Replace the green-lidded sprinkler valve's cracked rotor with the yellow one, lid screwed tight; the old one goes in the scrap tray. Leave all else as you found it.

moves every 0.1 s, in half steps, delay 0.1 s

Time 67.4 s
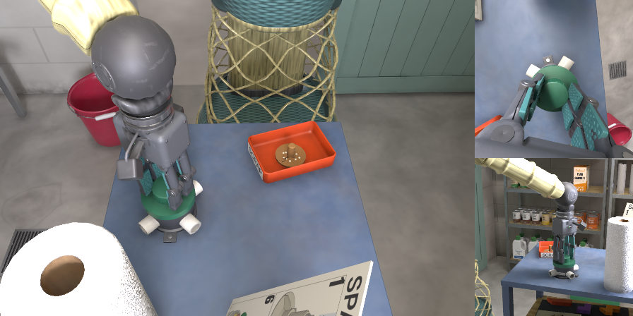C550 R472619334499600500426500568042e400505412

R500502498500606500500
R500502498500606500500
R498502500500608500500
R498502500500608500500
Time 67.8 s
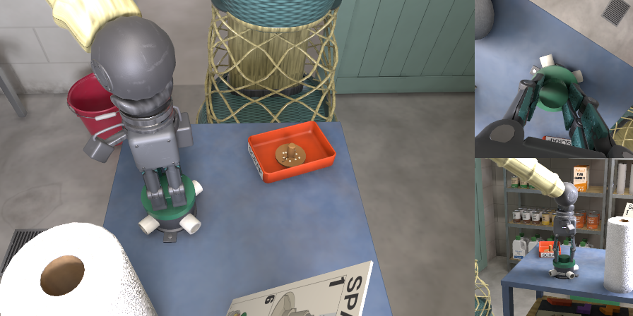C550 R472619334500600500499500600042e408497412

R498502500500590500500
R500502500500566500500
R500502500500536500500
R498502500500512500500
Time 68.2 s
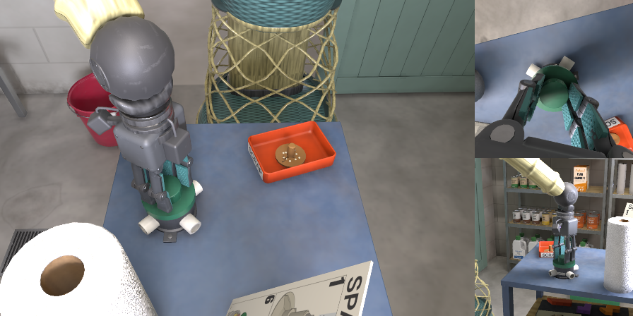C550 R472619334500600500556500583042e414491413

hold
hold
R500502500500476500515
R500502500500448500500
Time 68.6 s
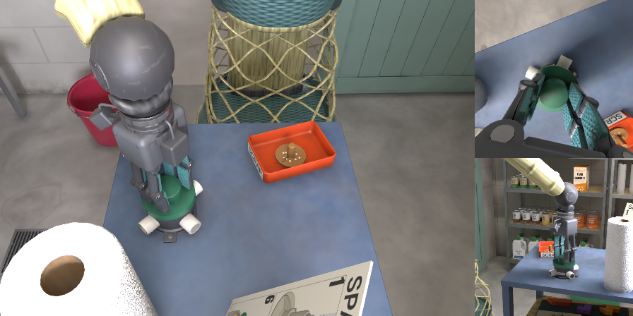C550 R472619334500600500556500583042e414491413

R500500500500418500500
R500498500500398500500
R500500500500392500500
R500500500500394500500
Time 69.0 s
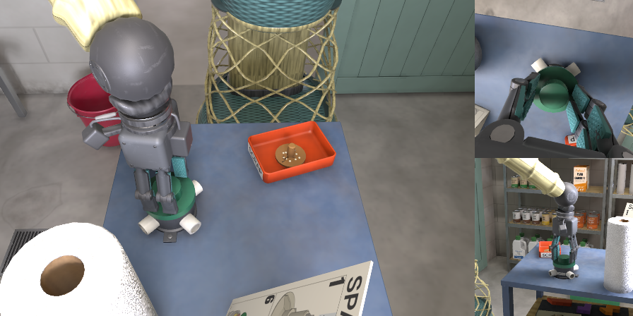C550 R472619334500600500494500600057e405500412

R502500500500394500500
R502500500500394498500
R500500502500394498500
R500500502500394500500
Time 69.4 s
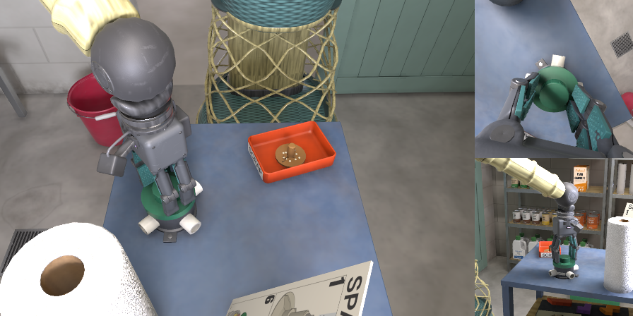C550 R472619334500600500423500564057e398508412

R500500500498394500500
R502500500500396500500
R500500500500398500500
R502500500500400498500
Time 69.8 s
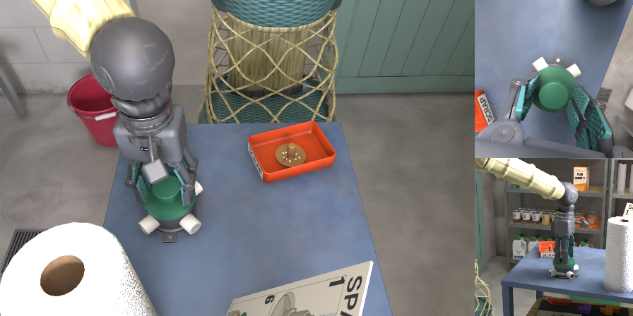C550 R472619334500600500401500489057e394514412

R502500500500400498500
R500498500500398500500
R500500500500398500500
R500500500500398500500
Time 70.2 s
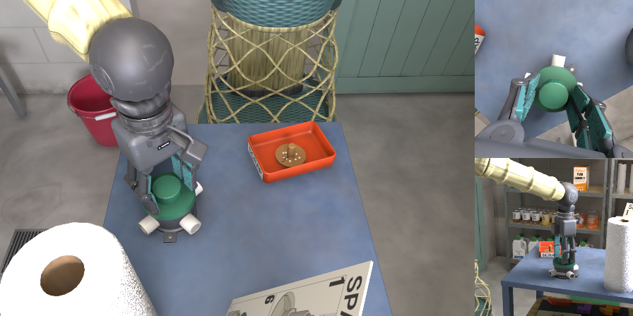C550 R472619334500600500437500422057e390520412

R500500502500398500500
R502500502500400500500
R502498500500400500500
R502500500500398500500
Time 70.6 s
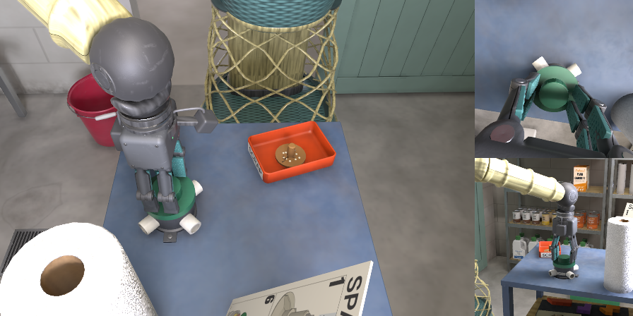C550 R472619334500600500509500400057e388524412

R500500500500398498500e488526500
R500500500500398498500
R500500500500400500500
R502498500498400500500
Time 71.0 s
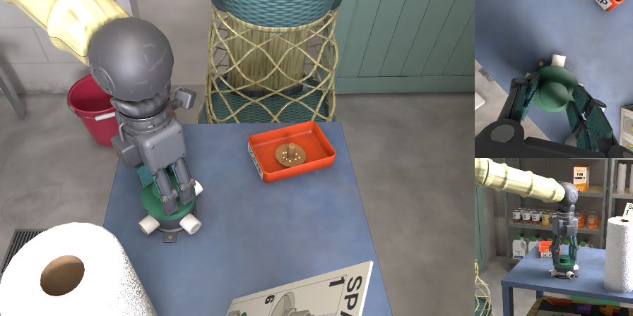C550 R472619334500600500577500436057e386529412

R502498500500398500500
R500500500500398500500
R500500500500398500500
R500500502500400500500
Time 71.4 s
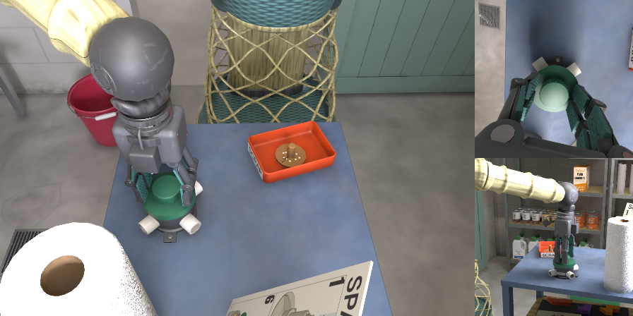C550 R472619334500600500600500508057e385532412

R502500500500416500500
R502500500500438500500e494516500
R500500500500464500500
hold
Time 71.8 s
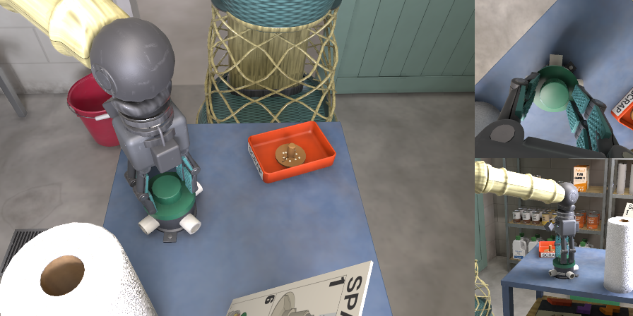C550 R472619334500600501579500561057e384535412

hold
hold
R502498502500534500460
R502498502500568500460
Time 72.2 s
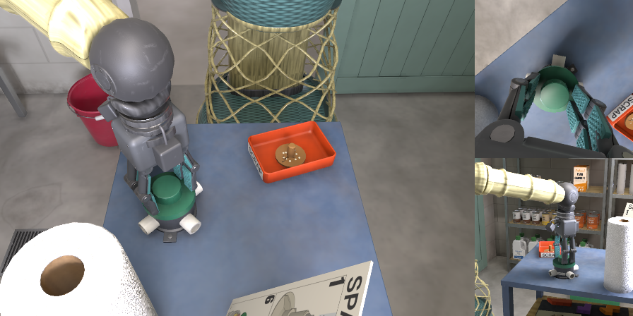C550 R472619334500600500580500560057e384534412

R502500500500586500460
R500500500500596500460
R500500500500602500490
R500500500500602502490
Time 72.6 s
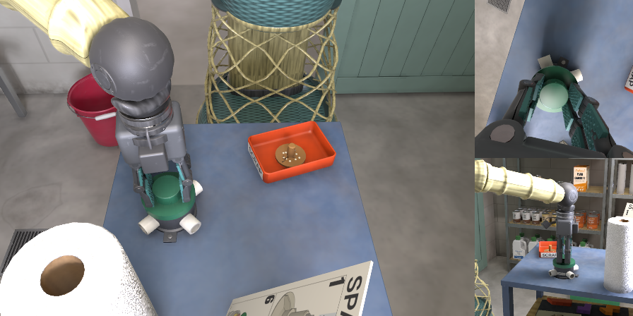C550 R472619334500600500600500496042e385531412

R500500500500600502490
R500500500500600500500
R500500500500602500500
R500500500502602502500e508488498
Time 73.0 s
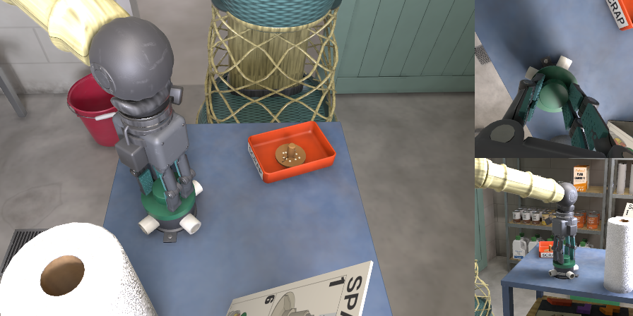C550 R472619334500600500569500427042e387527412

R500500500502602500500
R500500500502602500500
R500500500502600500500
R500500500502600500500
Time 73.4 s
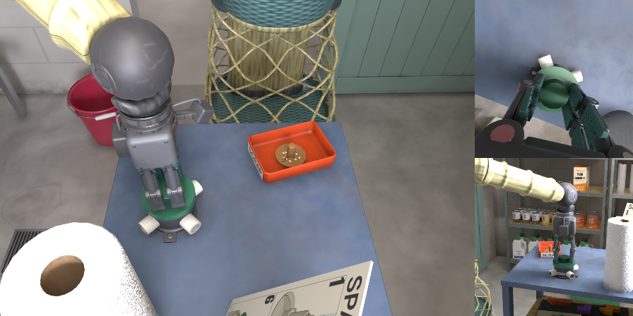C550 R472619334500600499497499400042e388523412

R500500500502602500500
R500500500502602500500
R500500500502600500500
R500500500502600500500
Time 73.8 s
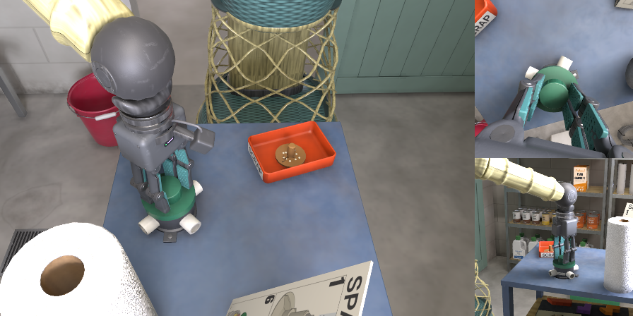C550 R472619334500600499428499430042e391518412

R500500500502602500500
R500500500502602498500
R500500500502602498500
R500500500502604498500e514480498
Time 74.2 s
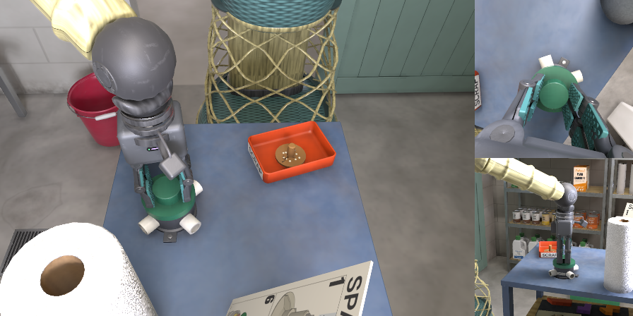C550 R472619334499600499400499501042e395512412

R500502500502606498500
R500502500500606498500
R500502500500606498500
R500502500500606498500
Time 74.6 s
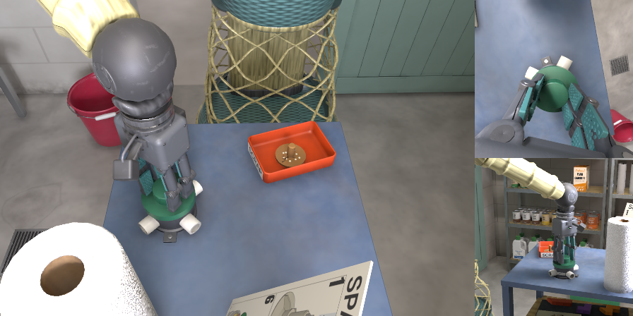C550 R472619334499600500432500573042e400505412

R500502500500606498500
R500502500500606500500
R500502500500604500500
R500502500500596500500
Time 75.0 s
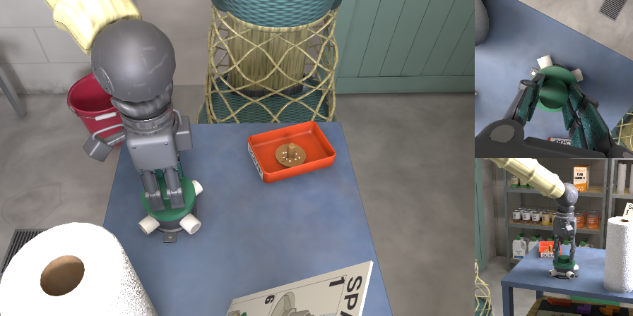C550 R472619334500600500506500600042e407497412

R500502500500582500500
R500502500500552500500
hold
R500502500500502500500
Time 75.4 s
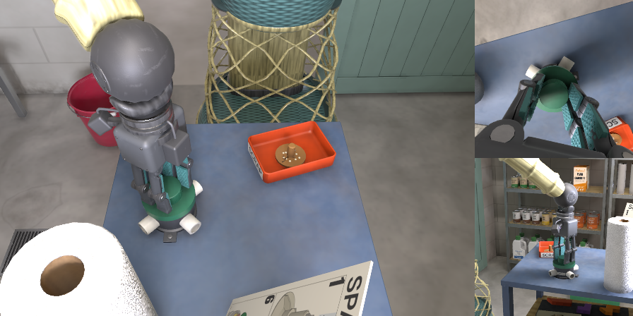C550 R472619334500600500554500584042e413493412

hold
R500502500500496500515
R500502500500472500500
R500500500500440500500
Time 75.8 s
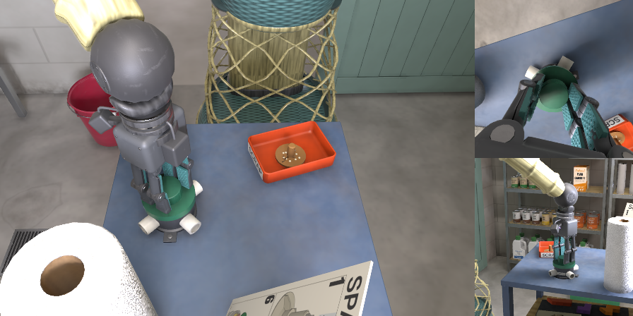C550 R472619334500600500551500586042e412493412

R500500500500414500500
R500500500500400500500
R500502500500394498500
R502502500500392498500
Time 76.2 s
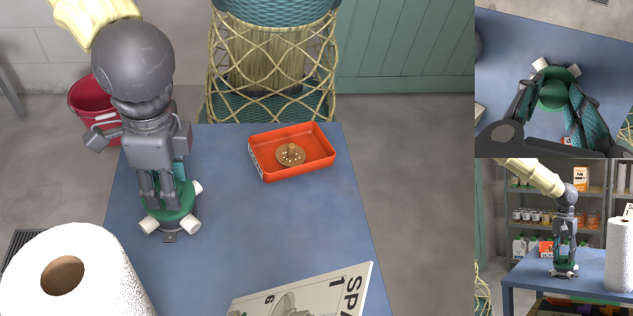C550 R472619334500600500488500599057e403502412

R502500500500392500500
R500498500498394500500
R500498500498394500500
R500500500500394500500
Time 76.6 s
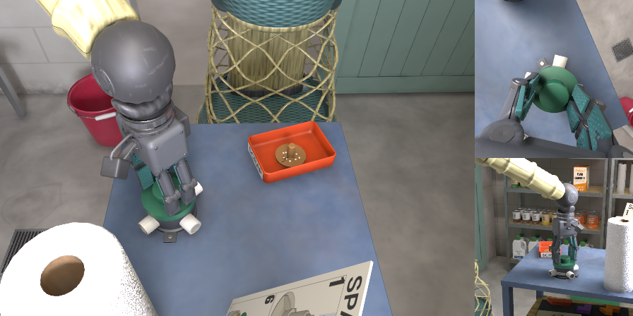C550 R472619334500600500419500559057e397509412

R502500500500394500500
R502500500500396500500
R500498502500398500500
R500500500500400500500
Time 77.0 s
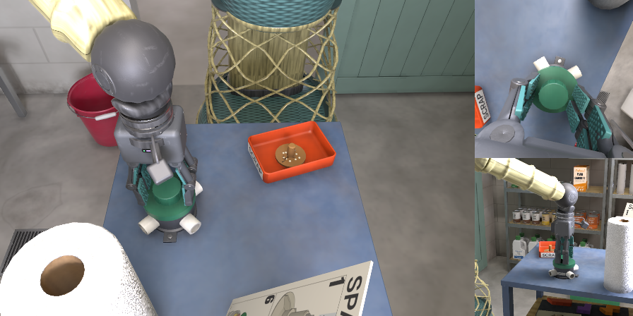C550 R472619334500600500402500482057e393516412

R502500500500400498500
R500500500500400500500e484532500
R500498500500398500500
R500500502500398500500
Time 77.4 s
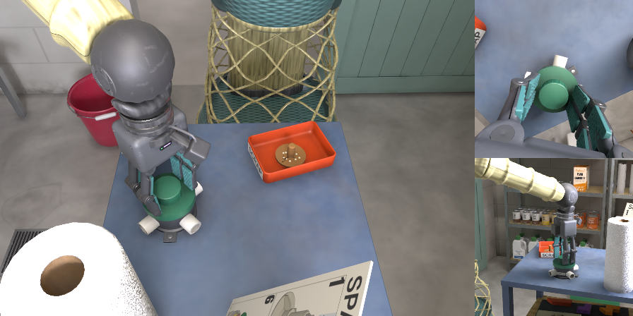C550 R472619334500600500442500419057e390522412

R502500500500400500500
R502500500500400500500
R502500500500398500500
R500498500500398500500
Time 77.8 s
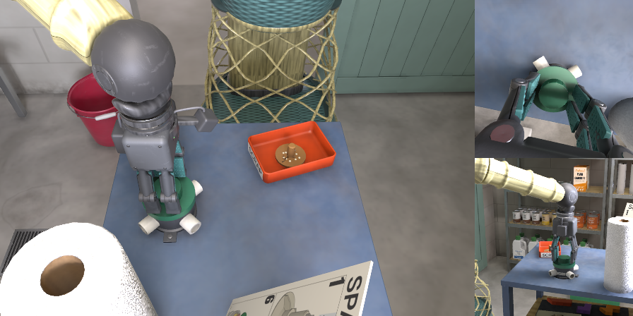C550 R472620334500600500516500401057e388526412

R500500500500400500500
R500500500500400500500
R500500500500400500500
R502498500500398500500
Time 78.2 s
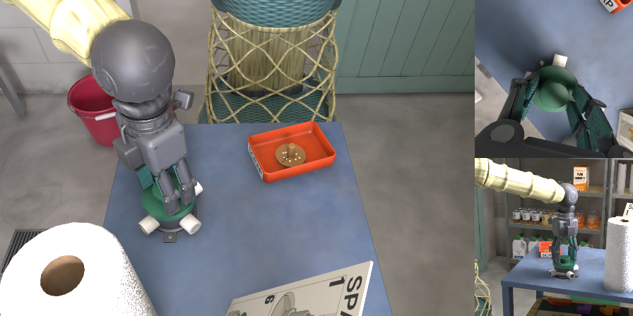C550 R472620334500600500580500440057e386529412

R502500502500398500500
R500500500500400500500e492522500
R500498500500400500500
R500500500500404500500
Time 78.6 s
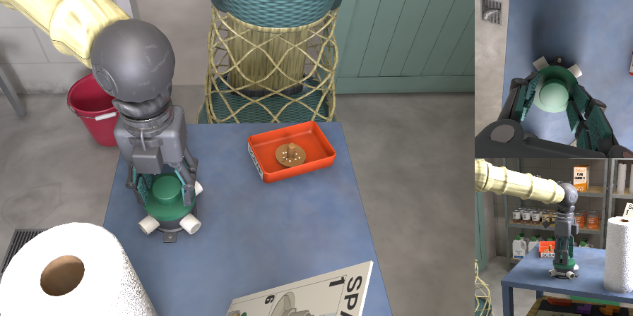C550 R472619334500600500599500514057e385533412

R502500500500414500500
R502500500500442500500
R500500500500476500500
hold
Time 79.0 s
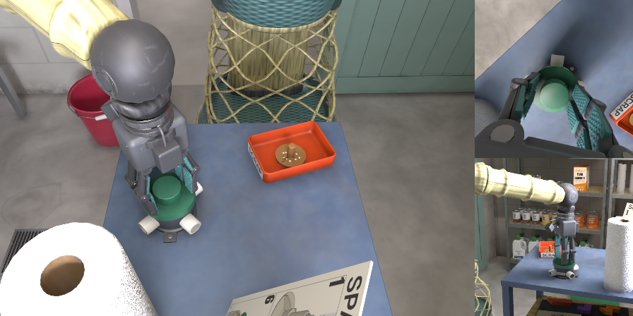C550 R472620334500600500578500562057e384535412

hold
R502498502500504500460
R502498502500524500460
R502500500500550500460
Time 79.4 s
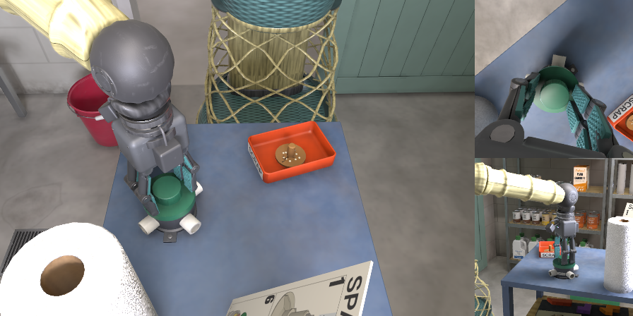C550 R472619334500600500580500560051e384534412

R500500498500574500460
R500500498500592500490
R500500498500600500490e504488500
R500500498500602500490
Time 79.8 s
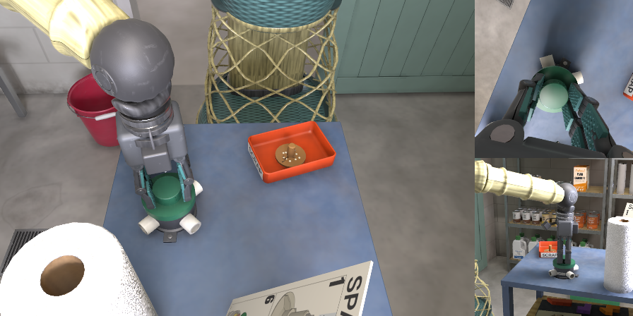C550 R472619334500600500600500505042e385532412

R500500498500602500500
R500500498500602500500
R500500498500602500500
R500500498502602500500e506490498
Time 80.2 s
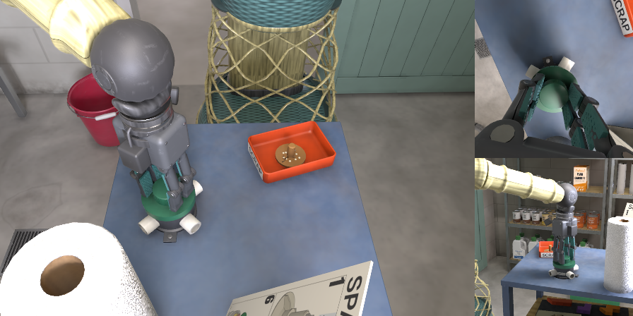C550 R472620334500600500575500434042e387528412

R500500498502600500500
R500500498502600500500
R500500500502602500500
R500500500502602500500
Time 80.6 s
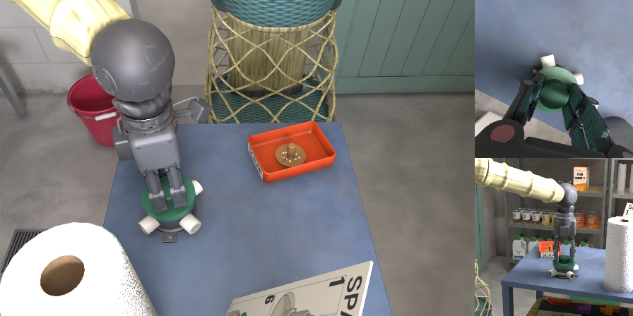C550 R472620334500600500508500400042e388525412

R500500500502600500500
R500500500502600500500
R500502500502602500500
R500502500502600500500
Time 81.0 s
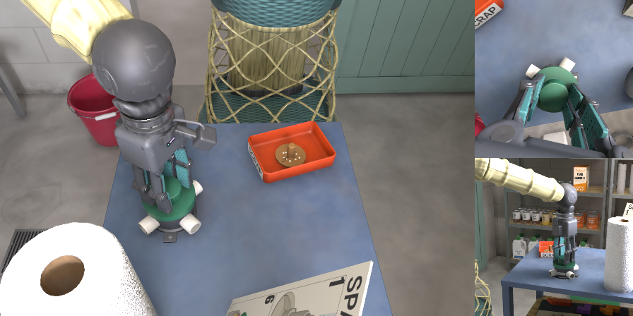C550 R472620334500600499436499423042e391519412

R500502500502600500500e510484498
R500502500502600500500
R500502500502602498500
R500502500502604498500
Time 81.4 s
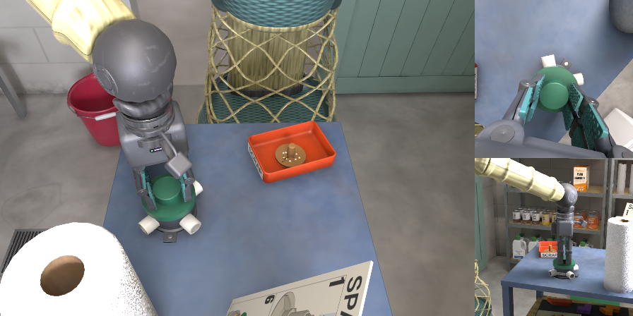C550 R472620334500600500401499490042e394515412

R500502500502604498500
R500502500500604498500
R500502500500606498500
R500502500500606500500
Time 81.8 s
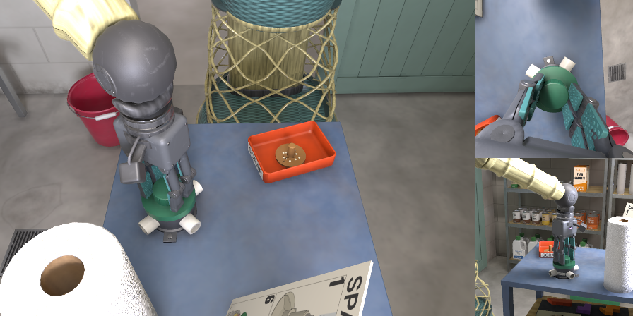C550 R472620334499600500424500564042e399508412

R500502500500602500500
R500502500500586500500
R500502500500572500500
R500502500500548498500
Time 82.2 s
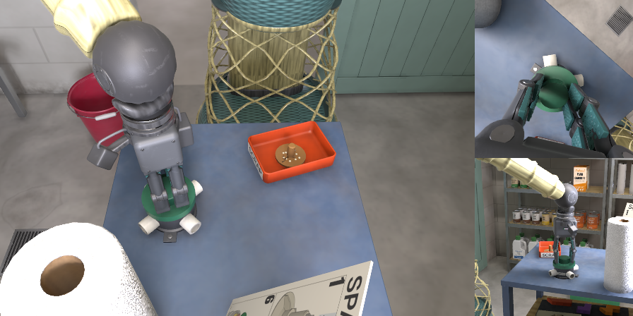C550 R472620334500600500477500597043e403502412

hold
hold
R500502500500512500519
hold
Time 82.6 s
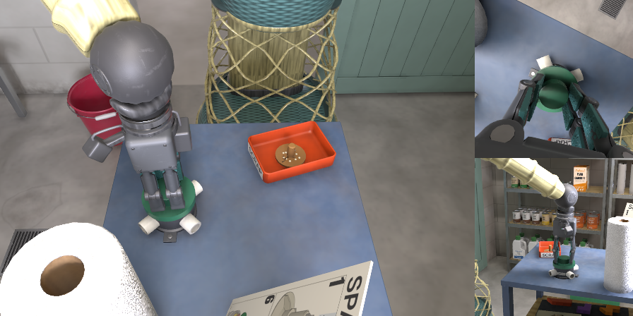C550 R472620334500600500488500599042e403502412

hold
hold
R502492500498502502510
R502464500494494502500
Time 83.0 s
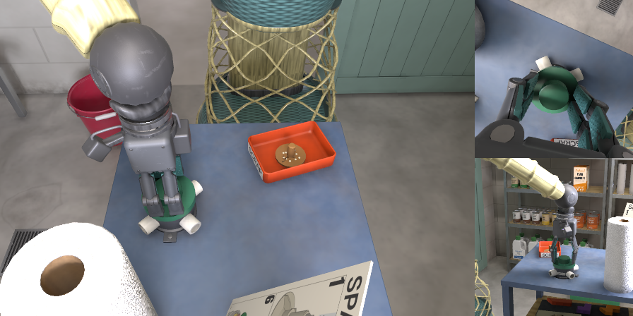C550 R472620334500600500492500600065e404501412

R502434500490480502511
R500428502476456504500
R500440504462434509510e457478559
R500452506456426515500e459480559
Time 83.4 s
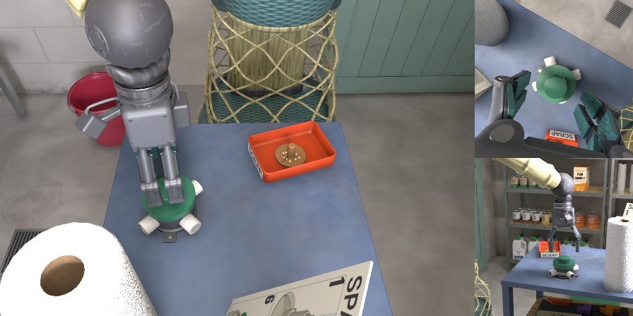C550 R472607334499599486468513594085e398495422

R502456508456424521510
R504458512457426529500
R502458518457432533512
R502456522459440535500
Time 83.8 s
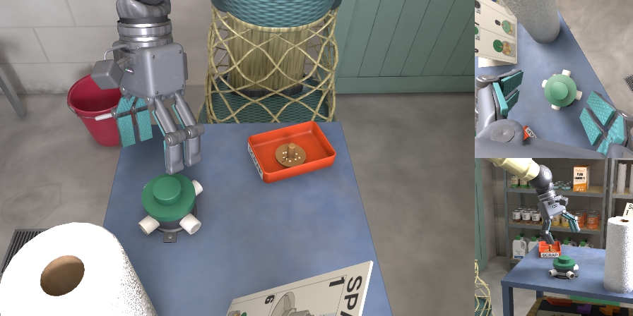C550 R472598336499588453420527553104e392489434

R502458522465450535500
R502474514480470522500
hold
hold
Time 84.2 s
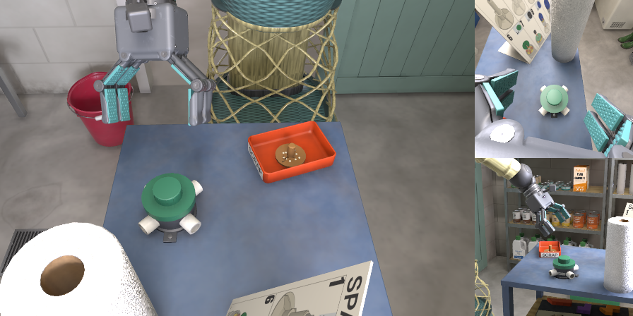C550 R472591340500577436404517520112e389487441

hold
hold
hold
hold
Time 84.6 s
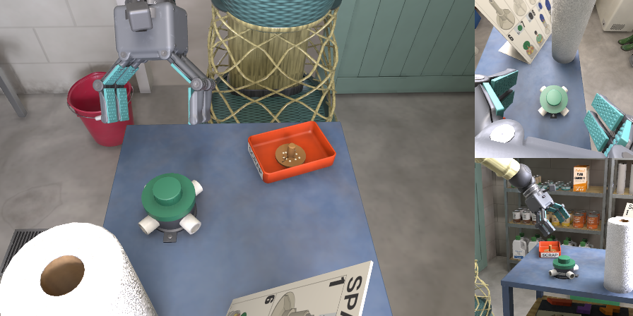C550 R472591340500577436404517521112e390487441

hold
hold
hold
hold
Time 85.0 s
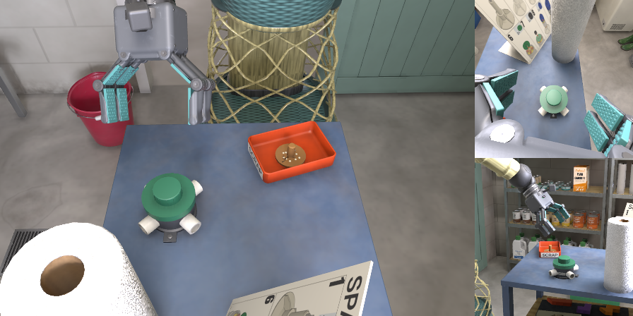C550 R472591340500577436404517521112e390487441

hold
hold
hold
hold
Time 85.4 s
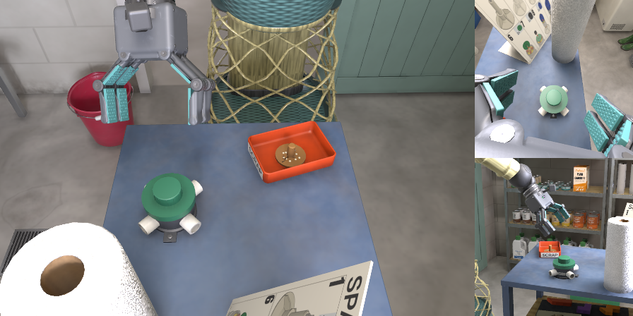C550 R472591340500577436404517521112e390487441

done
